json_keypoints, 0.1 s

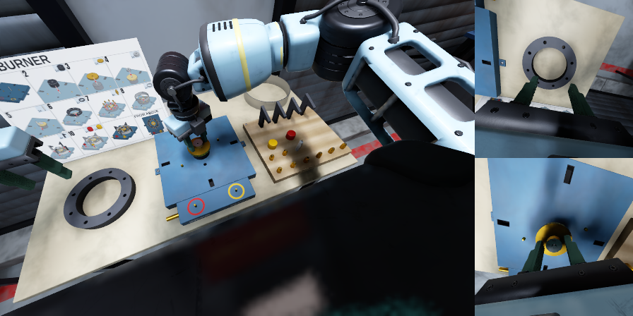R 510 -24 60, 0 0 -100, 44 -90 0, 41. L 475 304 134, 0 1 -100, 0 100 1, 60. Base. Head -22 58. Camera 186 -26 448, 49 -20 -85, -37 -93 0
{"right": {"points": [510.0, -23.9, 179.7, 496.4, 3.1, 59.7, 523.0, -51.3, 59.7]}, "left": {"points": [475.2, 303.4, 254.4, 475.2, 344.2, 134.7, 475.0, 264.1, 134.2]}, "base": [0.0, 0.0, 0.000], "head": [-0.384, 1.011]}

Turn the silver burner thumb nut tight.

{"right": {"points": [509.9, -23.7, 178.7, 484.7, -7.0, 58.7, 534.6, -41.2, 58.7]}, "left": {"points": [475.2, 303.5, 254.2, 475.1, 344.3, 134.5, 475.0, 264.2, 133.9]}, "base": [0.2, 0.1, 0.000], "head": [-0.382, 1.011]}
